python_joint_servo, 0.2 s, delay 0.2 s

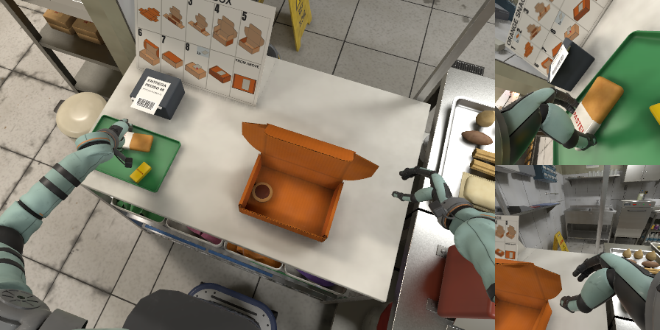R joints 64 84 -76 97 120 -25 44, 536 -298 231, 5 70 -72, 98 -16 -9, 40, tips 13 13 104, 18 65 106, 3 65 106. L joints 14 49 -19 90 39 -65 48, 490 440 18, 2 20 -98, -99 -14 -5, 50, tips 13 -9 105, 18 -72 106, 3 -72 105. Torso joints 355. Base. Camera 182 -88 978, 35 15 -93, 36 -93 -2
right.servo_j([1.116, 1.469, -1.321, 1.692, 2.095, -0.443, 0.771])
right.gripper.move(0.040)
right.move_thumb(0.013, 0.013, 0.104)
right.move_index(0.018, 0.065, 0.106)
right.move_middle(0.003, 0.065, 0.106)
left.servo_j([0.239, 0.864, -0.324, 1.566, 0.684, -1.133, 0.836])
left.gripper.move(0.050)
left.move_thumb(0.013, -0.009, 0.105)
left.move_index(0.018, -0.072, 0.106)
left.move_middle(0.003, -0.072, 0.105)
torso.move(0.355)
base.move(0.000, 0.000, 0.000)

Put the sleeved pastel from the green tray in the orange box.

right.servo_j([1.115, 1.470, -1.320, 1.692, 2.097, -0.443, 0.769])
right.gripper.move(0.039)
left.servo_j([0.248, 0.901, -0.287, 1.674, 0.766, -1.268, 0.884])
left.gripper.move(0.035)
left.move_thumb(0.014, -0.022, 0.104)
left.move_index(0.018, -0.063, 0.105)
left.move_middle(0.003, -0.066, 0.105)
